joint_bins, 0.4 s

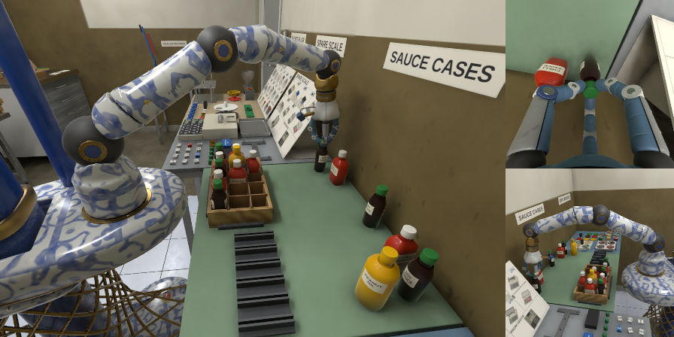R joints -1 54 -3 51 3 67 -56, 714 0 124, 15 0 -99, 57 82 9, 18, tips 0 -16 146, 16 9 146, -15 9 146. Torso joints 529. Base. Camera 180 -561 465, 36 77 -53, 91 -42 0

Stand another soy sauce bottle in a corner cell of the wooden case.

123 100 127 165 127 120 133 6 128 128 128 128 128 128 128 128 128 128 128 128 128
